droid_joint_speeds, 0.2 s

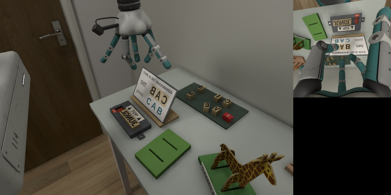R joints -29 19 120 -6 41 -3, 456 204 235, 3 -6 -100, 80 60 -2, 40, tips 0 -28 147, 109 -36 133, 17 22 147, -17 23 146, -113 -37 130. Torso joints 832. Base. Camera 267 -270 482, 31 73 -61, 89 -45 -7

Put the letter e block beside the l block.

[0.46, 0.30, -0.61, 0.06, 0.28, -0.60, 0.75, 0.000, 0.000, 0.000, 0.008, 0.000, -0.008, 0.000, 0.000, 0.000, 0.000, 0.000, 0.000, 0.000, 0.000, 0.000, 0.000, 0.000, 0.000, 0.00]
